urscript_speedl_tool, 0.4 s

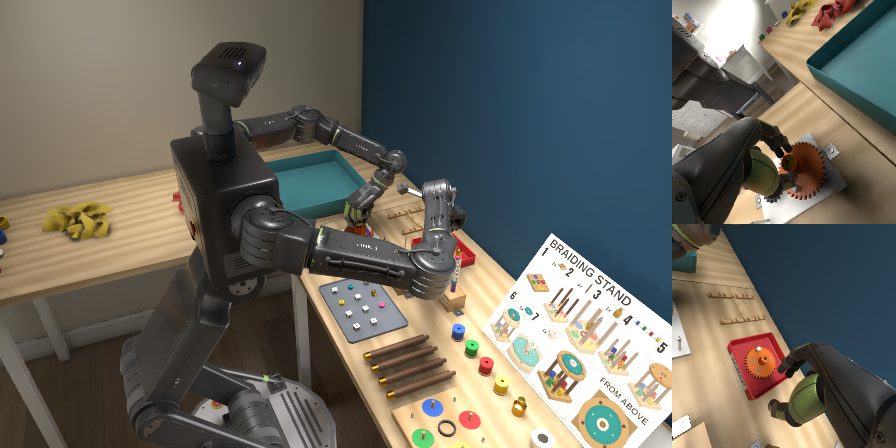R 283 847 1171, 0 100 0, 56 0 83, 40, tips 15 19 124, 23 74 126, 6 75 125, -10 40 66, -22 39 60. L 63 915 1351, -1 100 0, 94 1 33, 26, tips 15 -26 124, 24 -67 125, 6 -68 125, -10 -40 66, -22 -39 59. Base. Camera 983, -1 57 82, 100 1 0

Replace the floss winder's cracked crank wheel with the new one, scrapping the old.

speedl(in_tool([0.001, 0.001, 0.000, 0.00, 0.00, 0.00]), a=5) # right
rq_move(147) # right
set_thumb([0.000, 0.000, 0.000]) # right
set_index([0.000, 0.000, 0.000]) # right
set_middle([0.000, 0.000, 0.000]) # right
set_ring([0.000, 0.000, 0.000]) # right
set_little([0.000, 0.000, 0.000]) # right
speedl(in_tool([-0.001, 0.000, 0.008, 0.00, 0.00, -2.15]), a=5) # left
rq_move(185) # left
set_thumb([0.000, 0.000, 0.000]) # left
set_index([0.000, 0.000, 0.000]) # left
set_middle([0.000, 0.000, 0.000]) # left
set_ring([0.000, 0.000, 0.000]) # left
set_little([0.000, 0.000, 0.000]) # left
set_base([0.000, 0.000, 0.000])
